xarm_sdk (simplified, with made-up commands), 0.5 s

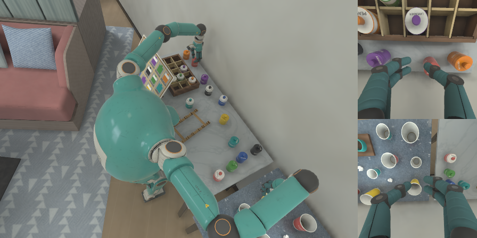R 333 -543 1109, -1 0 -100, 0 100 0, 25, tips 0 -21 145, 12 20 147, -12 20 147. L 592 449 902, -1 -2 -100, 4 100 -2, 25, tips 0 22 146, 12 -21 146, -12 -20 147. Base. Camera -148 -491 1970, 31 43 -85, 88 -47 9
right.set_servo_cartesian([333.2, -542.5, 1108.7, 180.0, -0.7, -180.0])
right.set_gripper_position(166)
right.move_thumb(0.0, -21.3, 145.3)
right.move_index(11.5, 20.4, 146.7)
right.move_middle(-11.5, 20.4, 146.7)
left.set_servo_cartesian([592.4, 449.2, 902.5, -178.8, -0.5, 178.0])
left.set_gripper_position(169)
left.move_thumb(0.0, 21.7, 145.6)
left.move_index(11.5, -20.6, 146.4)
left.move_middle(-11.5, -20.4, 146.5)
base.move(0.0, 0.0, 0.0)

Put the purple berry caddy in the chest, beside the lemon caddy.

right.set_servo_cartesian([333.9, -542.3, 1108.5, 180.0, -0.8, -180.0])
right.move_thumb(0.0, -21.8, 144.7)
right.move_index(11.5, 20.8, 146.9)
right.move_middle(-11.5, 20.8, 147.0)
left.set_servo_cartesian([601.1, 391.9, 897.8, -179.4, -0.5, 168.3])
left.set_gripper_position(166)
left.move_thumb(0.0, 21.1, 145.2)
left.move_index(11.5, -20.5, 146.3)
left.move_middle(-11.5, -20.7, 146.6)
base.move(0.2, 0.1, 0.0)
